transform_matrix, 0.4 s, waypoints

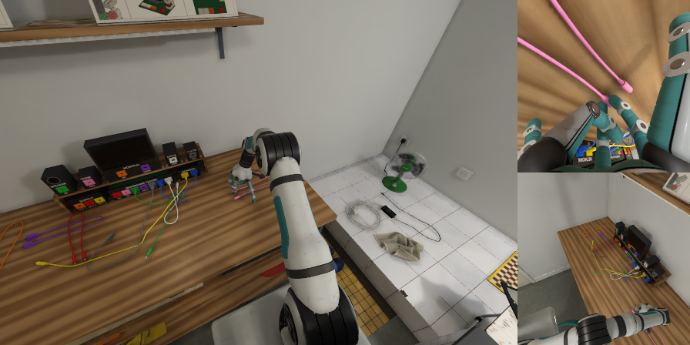R 699 -29 24, -3 34 -94, -7 94 34, 22, tips 0 28 100, 112 -36 129, 11 11 148, -10 10 147, -112 -36 129. Base. Camera 20 152 783, 67 -30 -68, -41 -91 0
matrix: -0.997 -0.069 -0.026 0.699 -0.073 0.936 0.344 -0.029 0.001 0.345 -0.939 0.024; gripper: 0.022; thumb: 0.000 0.028 0.100; index: 0.112 -0.036 0.129; middle: 0.011 0.011 0.148; ring: -0.010 0.010 0.147; little: -0.112 -0.036 0.129
base: 0.000 0.000 0.000

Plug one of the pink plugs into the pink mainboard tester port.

matrix: -0.997 -0.069 -0.026 0.699 -0.074 0.936 0.343 -0.028 0.000 0.344 -0.939 0.042; gripper: 0.008; thumb: 0.000 0.028 0.099; index: 0.111 -0.036 0.129; middle: 0.000 0.008 0.144; ring: 0.000 0.007 0.143
